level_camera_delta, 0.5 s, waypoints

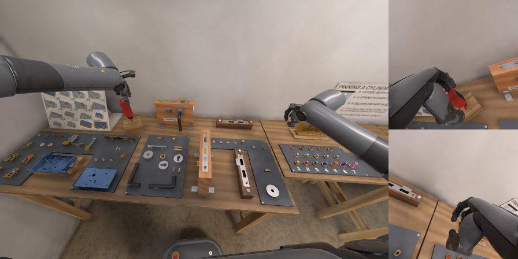R 483 449 494, 0 100 0, 32 0 95, 8, tips 18 29 108, 25 63 109, 6 44 75, -13 40 66. L -345 361 583, 1 100 0, 36 0 -93, 57, tips 17 -11 124, 27 -84 125, 6 -84 125, -13 -41 66. Base. Camera 612, 0 71 70, 100 0 0

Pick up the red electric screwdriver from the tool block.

R500500500500500500501t500500500i500500500m500500500r500500499 L451507532500493501503t500503500i500499500m500500500r500500500 B500500500
